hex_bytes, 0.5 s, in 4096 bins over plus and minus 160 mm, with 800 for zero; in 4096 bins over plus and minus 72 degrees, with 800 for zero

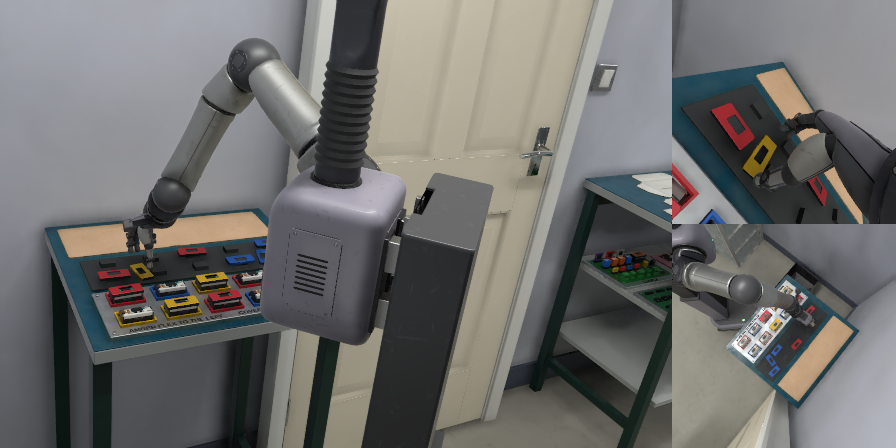R -299 732 1334, 0 100 0, -59 0 81, 65, tips 13 0 105, 20 78 105, 6 78 105, -9 33 55. Base. Camera 1626, 6 41 91, 99 -13 0

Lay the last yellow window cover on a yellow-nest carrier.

7FE7FD85B800800800304800800800800800800800800800800800800800800800
